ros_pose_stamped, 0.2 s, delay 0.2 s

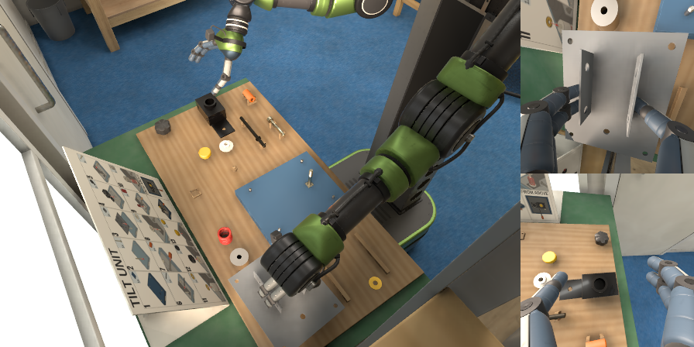R 511 -336 176, 68 -19 -71, -4 -98 22, 110, tips 0 -64 145, 12 62 147, -12 62 146. L 650 269 97, 25 -12 -96, -97 -7 -24, 63, tips 0 41 145, 12 -40 147, -12 -39 146. Base. Camera 793 457 886, -27 -49 -83, -85 53 -4
right_pose: {position: {x: 0.5105, y: -0.3363, z: 0.1760}, orientation: {x: 0.924, y: 0.020, z: 0.367, w: 0.109}}
right_gripper: {position: 0.1097}
right_thumb: {thumb_x: 0.0000, thumb_y: -0.0645, thumb_z: 0.1451}
right_index: {index_x: 0.0115, index_y: 0.0623, index_z: 0.1466}
right_middle: {middle_x: -0.0115, middle_y: 0.0623, middle_z: 0.1464}
left_pose: {position: {x: 0.6498, y: 0.2686, z: 0.0970}, orientation: {x: -0.719, y: 0.680, z: -0.135, w: 0.041}}
left_gripper: {position: 0.0634}
left_thumb: {thumb_x: 0.0000, thumb_y: 0.0410, thumb_z: 0.1448}
left_index: {index_x: 0.0115, index_y: -0.0399, index_z: 0.1467}
left_middle: {middle_x: -0.0115, middle_y: -0.0391, middle_z: 0.1465}
base: {forward: 0.0000, left: 0.0000, turn_left: 0.000}

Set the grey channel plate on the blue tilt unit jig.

right_pose: {position: {x: 0.5111, y: -0.3361, z: 0.2164}, orientation: {x: 0.924, y: 0.020, z: 0.367, w: 0.109}}
right_gripper: {position: 0.1098}
right_thumb: {thumb_x: 0.0000, thumb_y: -0.0642, thumb_z: 0.1449}
right_index: {index_x: 0.0115, index_y: 0.0627, index_z: 0.1466}
right_middle: {middle_x: -0.0115, middle_y: 0.0627, middle_z: 0.1463}
left_pose: {position: {x: 0.6501, y: 0.2692, z: 0.1390}, orientation: {x: -0.719, y: 0.681, z: -0.134, w: 0.041}}
left_gripper: {position: 0.0486}
left_thumb: {thumb_x: 0.0000, thumb_y: 0.0112, thumb_z: 0.1379}
left_index: {index_x: 0.0115, index_y: -0.0167, index_z: 0.1426}
left_middle: {middle_x: -0.0115, middle_y: -0.0139, middle_z: 0.1414}
base: {forward: 0.0001, left: 0.0001, turn_left: 0.000}
